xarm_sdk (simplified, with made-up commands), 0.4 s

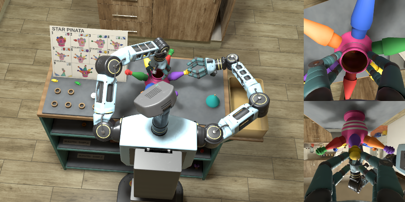R 505 -156 1065, -8 96 -27, -100 -9 1, 23, tips 19 -18 131, 19 21 131, -19 17 131, -19 -19 131. L 487 12 1032, 0 0 -100, 27 96 0, 55, tips 19 36 131, 19 -35 131, -19 -36 130, -19 37 131. Base. Camera -635 45 2566, 53 -1 -85, 5 -100 4
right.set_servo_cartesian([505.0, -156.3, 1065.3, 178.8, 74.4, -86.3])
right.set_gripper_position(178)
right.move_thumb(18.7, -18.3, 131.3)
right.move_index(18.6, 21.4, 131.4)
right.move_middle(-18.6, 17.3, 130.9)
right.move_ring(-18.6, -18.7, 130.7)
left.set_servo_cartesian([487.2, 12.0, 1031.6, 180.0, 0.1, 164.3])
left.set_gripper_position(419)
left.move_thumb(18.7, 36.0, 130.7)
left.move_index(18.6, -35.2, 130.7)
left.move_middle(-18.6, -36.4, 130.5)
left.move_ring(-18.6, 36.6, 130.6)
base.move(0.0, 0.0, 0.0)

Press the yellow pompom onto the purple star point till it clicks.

right.set_servo_cartesian([506.6, -156.3, 1064.0, 178.4, 74.5, -86.6])
right.set_gripper_position(474)
right.move_thumb(18.7, -43.0, 130.3)
right.move_index(18.6, 47.0, 130.4)
right.move_middle(-18.6, 40.8, 130.9)
right.move_ring(-18.6, -42.2, 130.7)
left.set_servo_cartesian([488.1, 12.2, 1027.0, 180.0, -0.1, 164.2])
left.set_gripper_position(585)
left.move_thumb(18.8, 46.1, 130.6)
left.move_index(18.6, -47.3, 130.8)
left.move_middle(-18.6, -47.1, 130.5)
left.move_ring(-18.6, 46.7, 130.6)
base.move(0.0, -0.2, 0.0)
